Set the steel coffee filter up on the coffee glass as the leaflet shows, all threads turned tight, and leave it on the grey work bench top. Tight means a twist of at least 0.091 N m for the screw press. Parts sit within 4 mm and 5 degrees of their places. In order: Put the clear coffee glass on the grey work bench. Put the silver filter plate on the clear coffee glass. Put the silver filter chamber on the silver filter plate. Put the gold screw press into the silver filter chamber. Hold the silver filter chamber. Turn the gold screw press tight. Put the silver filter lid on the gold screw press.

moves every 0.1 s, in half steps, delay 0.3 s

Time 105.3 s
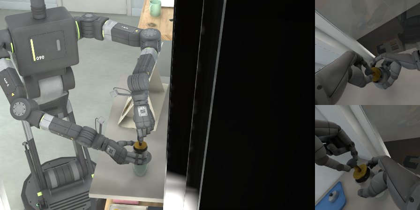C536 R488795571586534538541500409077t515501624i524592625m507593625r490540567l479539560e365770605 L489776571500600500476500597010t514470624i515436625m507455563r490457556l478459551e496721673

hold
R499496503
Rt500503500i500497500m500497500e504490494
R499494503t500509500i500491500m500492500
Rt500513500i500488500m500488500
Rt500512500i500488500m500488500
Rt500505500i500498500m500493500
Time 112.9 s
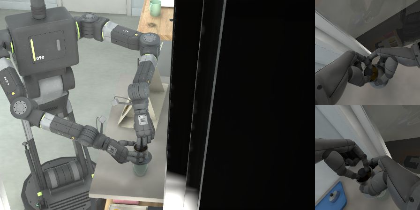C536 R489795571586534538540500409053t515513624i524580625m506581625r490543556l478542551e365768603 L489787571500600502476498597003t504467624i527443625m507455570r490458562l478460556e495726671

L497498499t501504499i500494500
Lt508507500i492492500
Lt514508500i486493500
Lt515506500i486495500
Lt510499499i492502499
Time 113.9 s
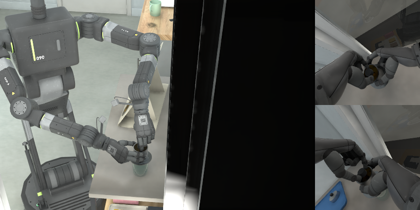C536 R489795571586534538541500409053t515513624i524580625m507581625r490543556l478542551e365768603 L489787571500600502476498597012t516473623i515436624m507455570r490458562l478460556e495726671

Lt498482495i504516494
Lt499481495
Lt499480495i503516494
Lt500480496i501516495
Lt502479496i501517495
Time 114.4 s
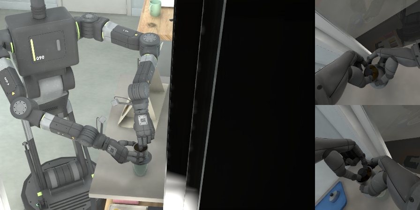C536 R489795571586534538541500409053t515513624i524580625m507581625r490543556l478542551e365768603 L489787571500600502476498597010t512471624i518438625m507455570r490458562l478460556e495726671

hold
Lt497496500i504502500
Lt496499500i504498500
Lt495500500i504497500
Lt499502500i502495500
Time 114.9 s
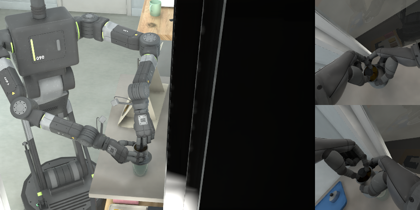C536 R489795571586534538540500409053t515514624i524581625m507582625r490543556l478542551e365768603 L489787571500600502475498597003t503467624i527443625m507455570r490458562l478460556e495726671

Lt505506500i495493500
Lt512508500i488492500
Lt515507500i485494500
Lt512502499i490499500
Lt506493498i496507499
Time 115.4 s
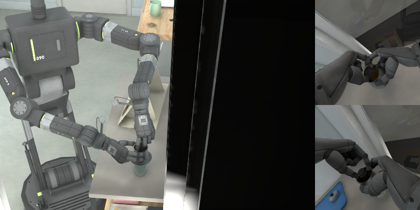C536 R489795571586534538541500409053t515514624i524580625m507582625r490543556l478542551e365768603 L489787571500600502475498597007t501469624i530438625m507455570r490458562l478460556e495726671

Lt503485497i501515497
Lt501482496i502518496
Lt498484496i503516495
Lt497484496
Lt497483495i504516494
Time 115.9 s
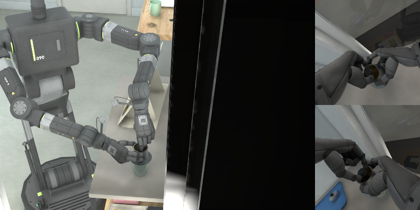C536 R489795571586534538541500409053t515514624i524580625m507582625r490543556l478542551e365768603 L489787571500600502476498597011t516472623i515437625m507455570r490458562l478460556e495726671

Lt498482495
Lt498481495i503516494
Lt500480496i503516495
Lt501479496i502517495
hold
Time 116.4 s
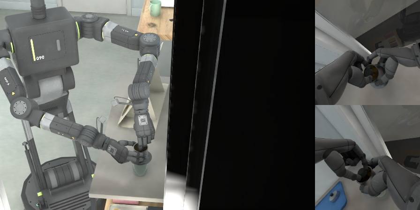C536 R489795571586534538541500409053t515514624i524580625m507582625r490543556l478542551e365768603 L489787571500600502475498597009t511471624i519438625m507455570r490458562l478460556e495726671

Rt503532493i498482498 Lt504480496i497516494
Lt496497500i503500500
Lt495500500i506498500
Lt497501500i505496500
Lt502505500i499494500
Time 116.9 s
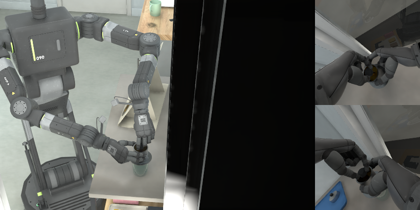C536 R489795571586534538540500409053t515514624i524581625m507582625r490543556l478542551e365768603 L489787571500600502475498597003t503467624i526442625m507455570r490458562l478460556e495726671

Lt510507500i491492500
Lt515507500i485493500
Lt514504499i487497500
Lt508497499i493504499
Lt503488497i499512497
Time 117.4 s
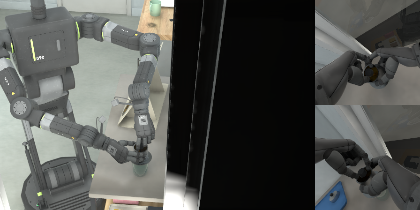C536 R489795571586534538541500409053t515513624i524580626m507582625r490543556l478542551e365768603 L489787571500600502475498597010t503471624i527436625m507455570r490458562l478460556e495726671

Lt501482496i502517496
Lt498483496i503516496
Lt497484496
Lt497483495i503516494
Lt498482495i504516494
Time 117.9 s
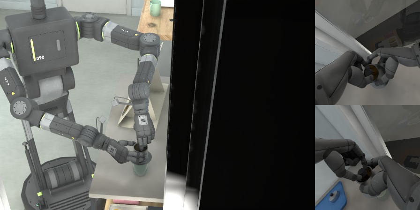C536 R489795571586534538541500409053t515514624i524580626m507582625r490543556l478542551e365768603 L489787571500600502476498597010t516471624i515437624m507455570r490458562l478460556e495726671

Lt498481495i504516494
Lt499480495i503516494
Lt500480496i501517495
Lt502479496i500517495
hold
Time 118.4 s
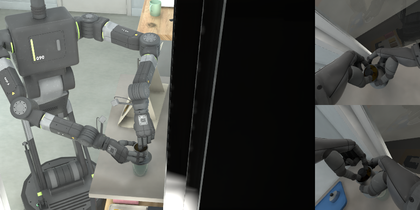C536 R489795571586534538541500409053t516514624i524581626m507582625r490543556l478542551e365768603 L489787571500600502475498597009t510471624i520439625m507455570r490458562l478460556e495726671

Lt497496500i504501500
Lt496499500i505498500
Lt496501500i506497500
Lt500503499i501495500
Lt507507500i494493500
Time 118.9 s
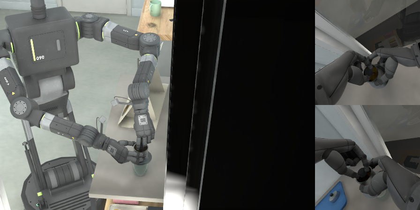C536 R489795571586534538540500409053t516514624i524581626m507582625r490543556l478542551e365768603 L489787571500600502475498597003t502467624i527443625m507455570r490458562l478460556e495726671

Rt501532493m500483497 Lt514508500i487492500
Lt515506500i486494500
Lt511500499i491500499
R496496502 Lt505491498i497509498
Lt501483496i501517496
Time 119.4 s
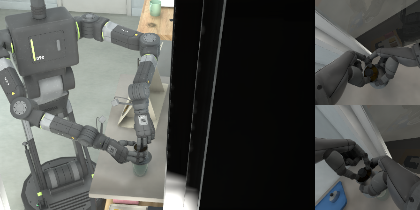C536 R489795572586534538541500409053t515514624i524580626m507582625r490543556l478542551e365768603 L489787571500600502476498597013t506473624i524434625m507455570r490458562l478460556e495726671

Lt501482496i502517496
Lt497484496
Li503516495
Lt497483495i504516494
Lt497482495i505516494
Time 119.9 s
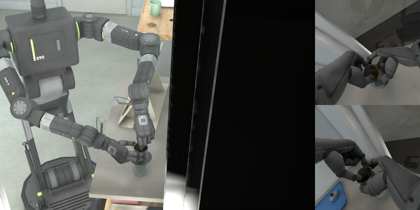C536 R489795571586534538541500409053t515513624i524580626m507581626r490543556l478542551e365768603 L489787571500600502476498597010t516471624i515437624m507455570r490458562l478460556e495726671

Lt497480495
Li503516495
Lt501479496i501517495
L498498501
Lt505481497i497515495
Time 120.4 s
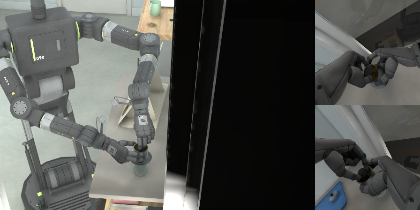C536 R489795571586534538541500409053t515513624i524580626m507582626r490543556l478542551e365768603 L489787571500600502475498597008t509470624i521439624m507455570r490458562l478460556e495726671

Lt496499500i503498500
Lt495501500i505496500
Lt497502500i503495501
Lt504505500i498493501
Lt512508500i490492500
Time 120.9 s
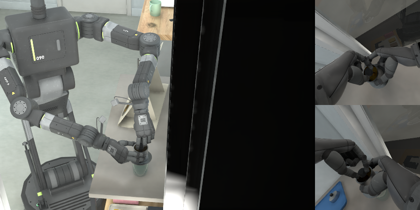C536 R489795571586534538540500409053t515514624i524581626m507582626r490543556l478542551e365768603 L489787571500600502475498597001t501466624i528444624m507455570r490458562l478460556e495726671

Lt516507500i486493500
Lt513503499i488498499
Lt507495499i494505499
Lt503486497i500514497
Rt503532493m499483496 Lt501482496i502518496
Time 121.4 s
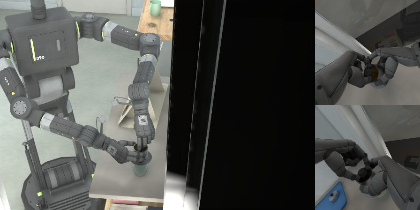C536 R489795571586534538541500409053t515513624i524580626m507582626r490543556l478542551e365768603 L489787571500600502476498597014t510474624i521433625m507455570r490458562l478460556e495726671

Lt497484496
Li503516495
Lt497484495i504516494
Lt497482495
Lt498481495i504516494
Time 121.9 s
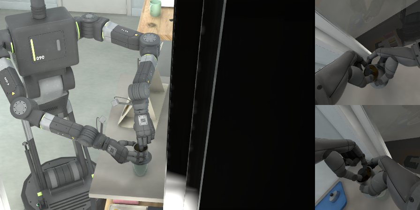C536 R489795571586534538541500409053t515513624i524580626m507582626r490543556l478542551e365768603 L489787571500600502476498597009t516471624i515437625m507455570r490458562l478460556e495726671

Lt499480496i503517495
Li502517495
Lt502480496i500517495
Lt504480496
Lt496497500i503500500
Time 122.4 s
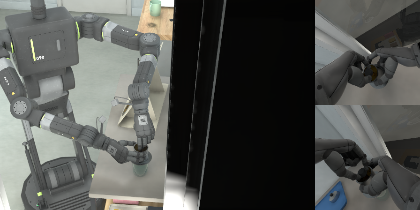C536 R489795571586534538540500409053t516514624i524581626m507582626r490543556l478542551e365768603 L489787571500600502475498597006t507469624i523440625m507455570r490458562l478460556e495726671

Lt496500500i505497500
Lt496501500i504496500
Lt501504500i500494500
Lt508507500i492492500
Lt515508500i487492500
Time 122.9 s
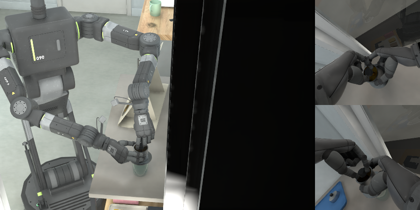C536 R489795571586534538540500409053t516514624i524581626m507582626r490543556l478542551e365768603 L489787571500600502475498597003t500467624i529443625m507455570r490458562l478460556e495726671

Lt515506499i487495500
Lt509499499i492502500
Lt504489498i498511498
Lt502482496i502517496
Lt498483496i503517495
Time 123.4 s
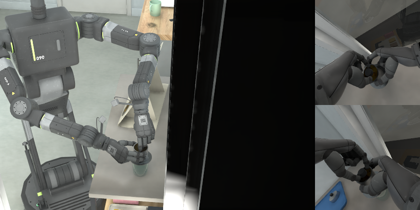C536 R489795571586534538541500409053t516514624i524581626m507582626r490543556l478542551e365768603 L489787571500600502476498597016t513475624i518432625m507455570r490458562l478460556e495726671

Lt497484496
hold
Lt498483495i503516494
Lt498482495i504517494
Lt498481495
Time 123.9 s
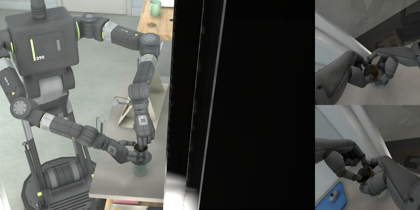C536 R489795571586534538541500409053t516514624i524581626m507582626r490543556l478542551e365768603 L489787571500600502476498597009t514471624i517437625m507455570r490458562l478460556e495726671

Lt499480496i502517495
Lt502480496i500517494
Lt504480497i499516495
Lt497497500i503501500
Lt496499500i504498500
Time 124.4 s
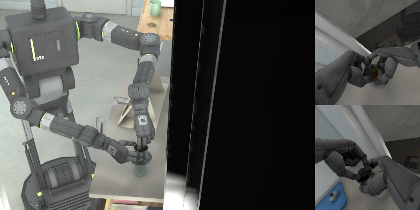C536 R489795571586534538540500409053t516514624i524581626m507582626r490543556l478542551e365768603 L489787571500600502475498597006t506469624i523440625m507455570r490458562l478460556e495726671

Lt496501499i505497500
Lt499502499i502495500
Lt505506500i495493500
Lt512508500i488492500
Lt515507500i485494500
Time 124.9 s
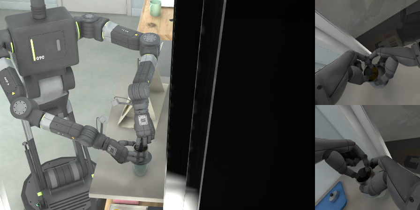C536 R489795571586534538541500409053t516514624i524581626m507582626r490543556l478542551e365768603 L489787571500600502475498597004t499467624i530441625m507455570r490458562l478460556e495726671

Lt512502500i490499500
Lt506493499i496507499
Lt502485497i501515497
Lt501482496i502518496
Lt497484496
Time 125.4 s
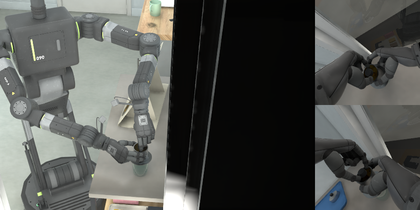C536 R489795571586534538541500409053t516514624i524581626m507582626r490543556l478542551e365768603 L489787571500600502476498597016t514475624i516432625m507455570r490458562l478460556e495726671

Li503516495
Lt497483495i504516494
Lt498482495i505516494
Lt498481495i504516494
Lt500480496i503516495
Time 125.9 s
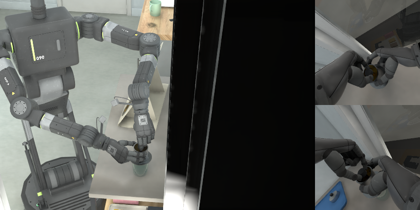C536 R489795571586534538541500409053t516514624i524581626m507582626r490543556l478542551e365768603 L489787571500600502476498597010t514471624i515437625m507455570r490458562l478460556e495726671

L498498501t501480496i500517495
Rt501531493i499482497 Lt503480497i499516495
Li497516494
Lt497498500i504500500
Lt495501499i505497500
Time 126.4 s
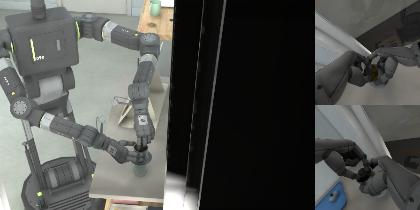C536 R489795571586534538540500409053t516514624i524581626m507582626r490543556l478542551e365768603 L489787571500600502475498597004t505468624i525442625m507455570r490458562l478460556e495726671

Li504495500
Lt502505500i499493500
Lt510508500i491492500
Lt515508500i485493500
Lt514504500i487497500
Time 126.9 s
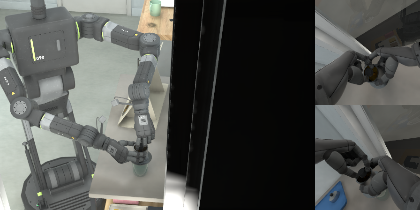C536 R489795571586534538541500409053t515513624i524580626m507582626r490543556l478542551e365768603 L490787571500600502475498597004t499467624i531441625m507455570r490458562l478460556e495726671

Lt508497499i493504499
Lt504488498i500512498
Lt501482496i502517496
Lt498484496i503516496
Lt497484495
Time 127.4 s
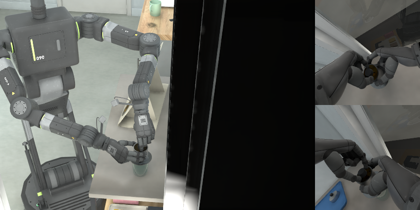C536 R489795571586534538541500409053t515513624i524580626m507582626r490543556l478542551e365768603 L489787571500600502476498597015t516474624i515434625m507455570r490458562l478460556e495726671

Lt497484495i503516494
Lt497483495i503516494
Lt498481495i504516494
Li504516495
Lt500480496i502517495
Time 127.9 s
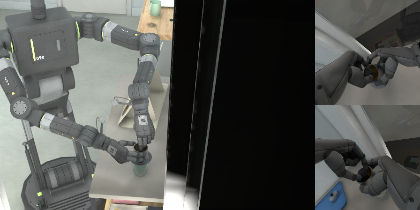C536 R489795571586534538541500409053t515513624i524580626m507582626r490543556l478542551e365768603 L489787571500600502476498597009t513471624i517437625m507455570r490458562l478460556e495726671

Lt502480497i500517495
Rt503532493 Lt503480497
Lt497496500i503501500
Lt496500500i504497500
Lt496501499i505496500
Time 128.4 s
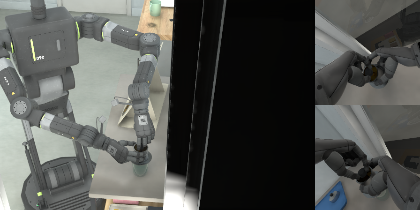C536 R489795571586534538540500409053t515514624i524580626m507582626r490543556l478542551e365768603 L489787571500600502475498597004t505468624i525442625m507455570r490458562l478460556e495726671

Lt500503499i501495500
Lt507507500i494493500
Lt513508500i487492500
Lt515506500i486494500
Lt511500500i491500500
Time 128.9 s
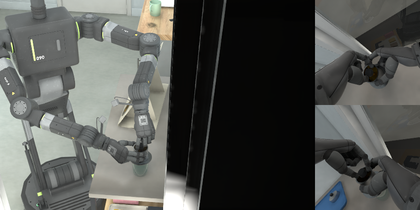C536 R489795571586534538541500409053t515513624i524580626m507582626r490543556l478542551e365768603 L490787571500600502475498597005t499467624i531439625m507455570r490458562l478460556e495726671

Lt505491498i497509498
Lt502484496i501517496
Lt501482496i502517496
Lt497484496i503516496
Li503516495
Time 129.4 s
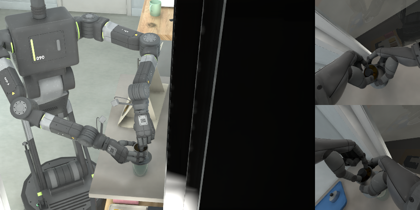C536 R489795571586534538541500409053t515514624i524580626m507582626r490543556l478542551e365768603 L489787571500600502476498597012t516472624i515435625m507455570r490458562l478460556e495726671

Lt497483495i504516494
Lt498482495i504516494
Lt498481495i504517494
Lt499480496
Lt501480496i500517495
